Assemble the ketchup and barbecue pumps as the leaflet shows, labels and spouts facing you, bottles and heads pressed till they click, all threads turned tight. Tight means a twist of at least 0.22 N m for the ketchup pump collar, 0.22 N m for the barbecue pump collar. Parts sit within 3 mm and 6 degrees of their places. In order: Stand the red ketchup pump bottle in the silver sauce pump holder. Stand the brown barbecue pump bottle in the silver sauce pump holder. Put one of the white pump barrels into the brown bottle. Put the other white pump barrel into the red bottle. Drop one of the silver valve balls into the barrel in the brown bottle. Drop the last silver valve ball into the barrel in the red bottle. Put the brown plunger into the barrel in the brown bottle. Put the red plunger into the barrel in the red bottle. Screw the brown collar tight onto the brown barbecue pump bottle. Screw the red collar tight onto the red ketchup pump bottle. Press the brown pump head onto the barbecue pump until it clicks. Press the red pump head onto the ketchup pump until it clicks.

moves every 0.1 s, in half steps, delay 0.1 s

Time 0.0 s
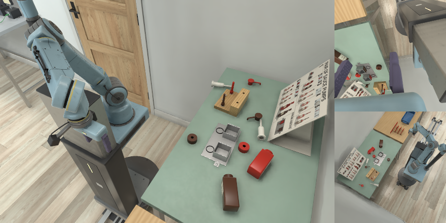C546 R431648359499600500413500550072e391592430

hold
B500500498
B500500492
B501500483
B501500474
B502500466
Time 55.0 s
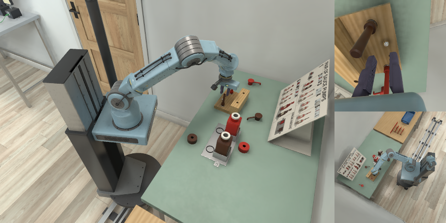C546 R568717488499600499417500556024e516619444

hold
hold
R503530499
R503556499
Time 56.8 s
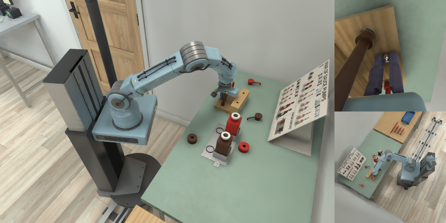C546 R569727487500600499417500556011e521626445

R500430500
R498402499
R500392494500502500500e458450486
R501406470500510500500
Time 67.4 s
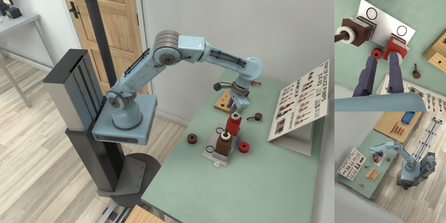C546 R561682428474597495481500598026e496605426

R534528616500478500500e545526544
R537528620500476500500e550534548
R537528618500476500500e550536554
R536530622500478500500e551540561
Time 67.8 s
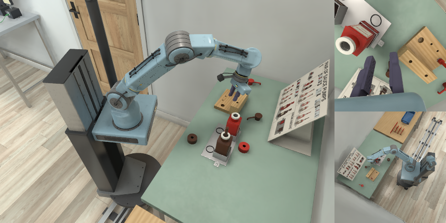C546 R570689457476596489462501592027e509612439

R537530620500478500500
R536528615500476500500
R536528617501476498500
R536528617501478498500
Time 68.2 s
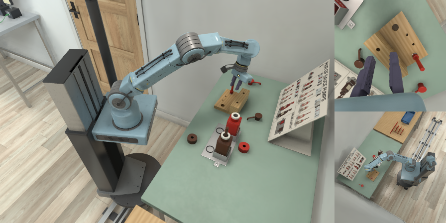C546 R578695483478596485446501584027e520623455

R536530617500478500500
R534528610500478500500
R519516566
R505504519501496498500
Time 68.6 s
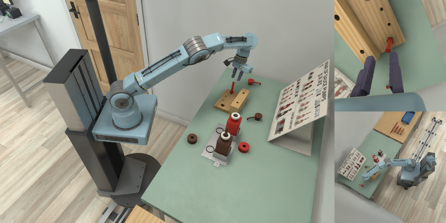C546 R585700505480596482435501576027e525636473

hold
hold
R494538493
R489568485e513514473
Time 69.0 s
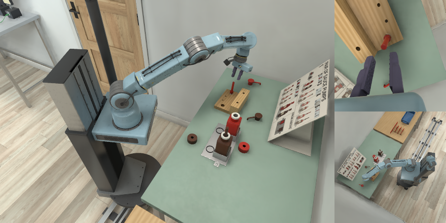C546 R584703504481597482434501575027e526636472

R491560484
R498530488
R500510494
hold
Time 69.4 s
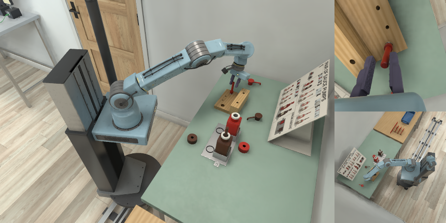C546 R583712501481597482434501575027e527638469

hold
R500500500499500502480
hold
hold
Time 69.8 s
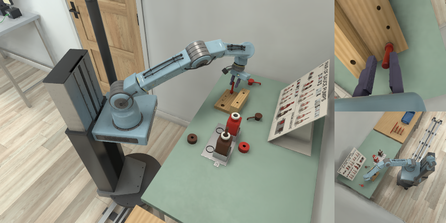C546 R584712501480596482434501576013e528639469

hold
hold
hold
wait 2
R500454500
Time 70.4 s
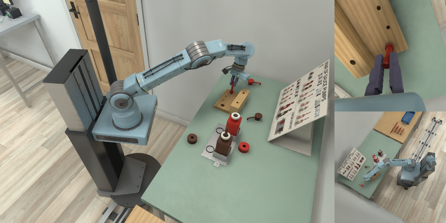C546 R583712501480596482434501575010e528639469

R498408495500502500500
R493392469501508498500
R489408440500514500500
R487414424502516501500
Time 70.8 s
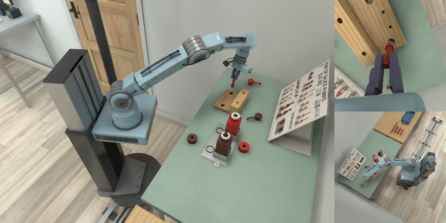C546 R583694497480597483437501578010e522628465

R484414425502516501500
R483422422499516502500
R484434416499518502500e470458450
R482454409500516500500e471464443
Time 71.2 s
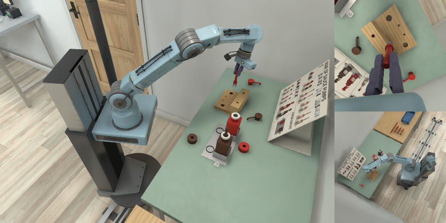C546 R579677480478597486448500585010e515616455

R482472398500516500500e469468443
R479488395499516502500e469474443
R479496389500518500500
R479500384500518500500
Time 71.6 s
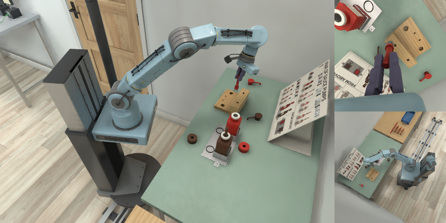C546 R575671458476596489459500591010e508610442

R478500386500516500500
R479500389498516499500
R480500393498516499500
R487500435
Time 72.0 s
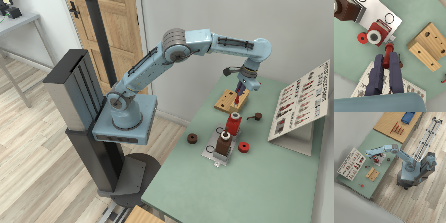C546 R570671433475597492471501596010e502607431

R496500477
hold
hold
R502516501
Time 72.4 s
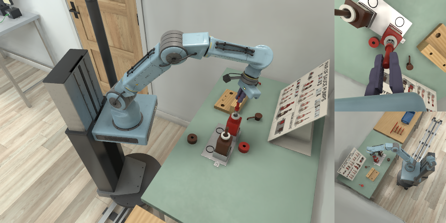C546 R569671427475597492473501596010e501607430

R501532503
R501540503
R500542500
R500544500e512514485
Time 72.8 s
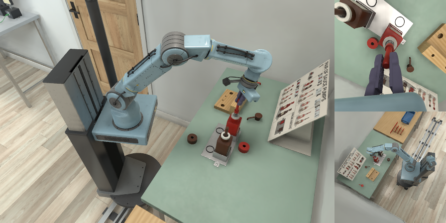C546 R569678428475597492473501596010e503609429

R500542500
R500536500500500500500
R499528502499500502513
R500514500
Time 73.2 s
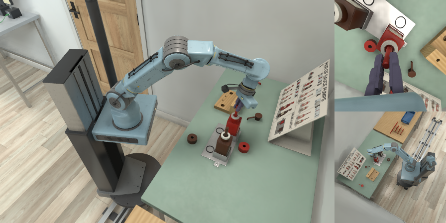C546 R569686428475596492473501596010e505611427

hold
hold
hold
R500498504
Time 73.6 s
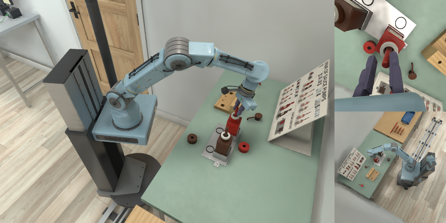C546 R569688428474596492473501596024e505612427

R499498508
R497498507
hold
hold
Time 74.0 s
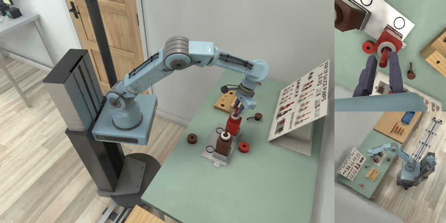C546 R569687429474596492473501596024e505611428

hold
R500454500
R496418499501496498500
R476452495501478496500
R456514487504458495500
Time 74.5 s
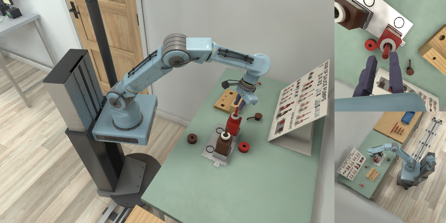C546 R568677429476597492470501595024e500606429

R444548484505446493500
R438550484506440491540
R435552485505436493540e446472472
R432556482507434494540
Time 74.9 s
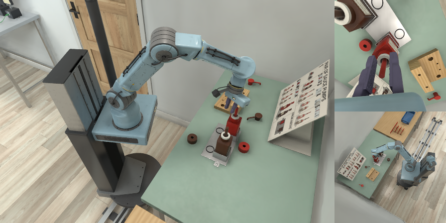C546 R557685426483598487439500579026e492601426

R427558482509430493532
R423562483509426493500
R421564482510424495500
R421564482512424498500
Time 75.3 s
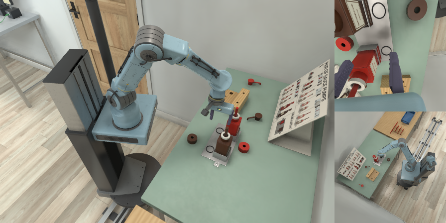C546 R541698422495599487407500536069e481597420

R419564483511424500500
R420562484511426500500e470516445
R425560483512428503500
R430554486509436504500
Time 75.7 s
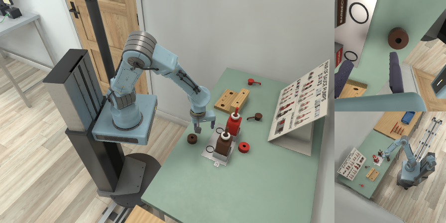C546 R524712419501600495402500478069e473598410

R458532492506462502500
hold
hold
hold
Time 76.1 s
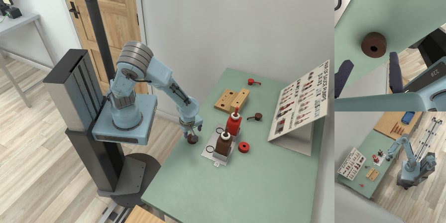C546 R514720417500600500414500449069e470601402

R502534501
R504564500
R509554504
R510522506
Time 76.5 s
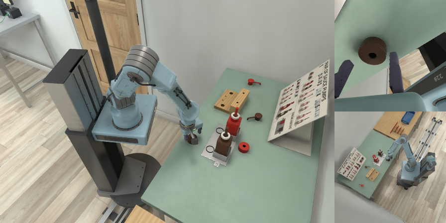C546 R515728417500600500414500450069e479606401

R505506504
hold
hold
R500498500498500499472
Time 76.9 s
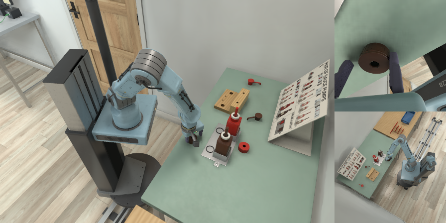C546 R516730417500600500413500450069e480607401

hold
R500500500500500500500
hold
hold
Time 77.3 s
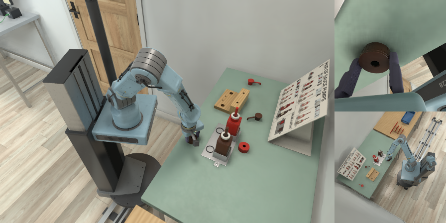C546 R516730417500600499413500450049e481607401

hold
hold
R500500500500500500490
hold
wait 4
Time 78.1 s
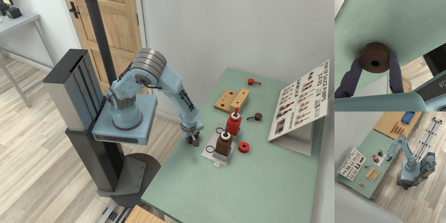C546 R516730417500600499413500450048e481607401

hold
hold
R500476500
R500448500
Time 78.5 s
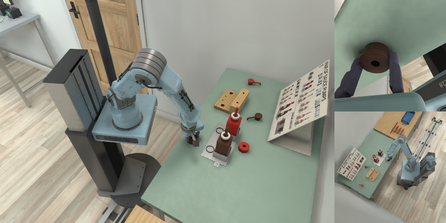C546 R516729417500600500413500450048e481607401

R503418497500498500500
R512396492e419458515
R520386487502496501500
R526386482502492501500
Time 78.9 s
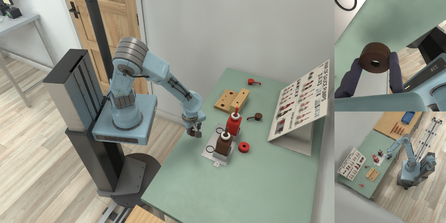C546 R518710416501600499414500449048e467598404

R533388481499490502500
R534392479499492502500
R538400474502492501500
R548412465502490501500
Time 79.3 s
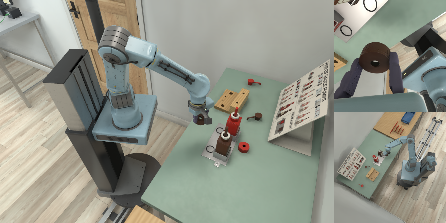C546 R524686412500600499418500443048e456592411

R568446454500490500500
R587480442500492500500
R597496435500492500500
R588502440498492499500
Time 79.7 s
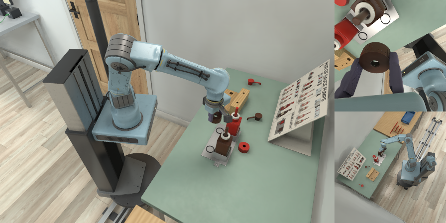C546 R543676399500600500422500437048e465599403

R553502463
R518502486
hold
hold
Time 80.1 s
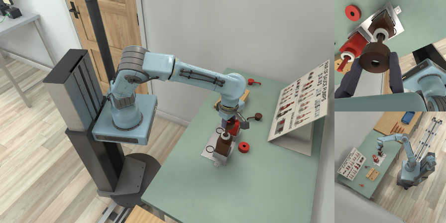C546 R549676394501600499424500436048e471603400

hold
hold
R499524502502500501500e506512485
R500548500e511520477
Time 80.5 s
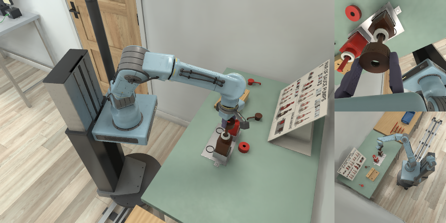C546 R549678395500600500424500436048e471604399

R501554498e513520479
R500550500500500500500
R499552502
R500554500
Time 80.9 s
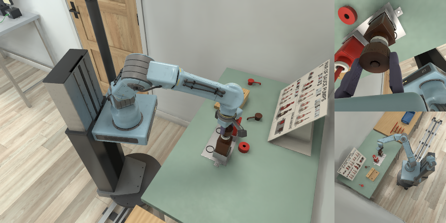C546 R550688394500600500423500436048e473607396

R500544500
R500528500
R500514500
hold
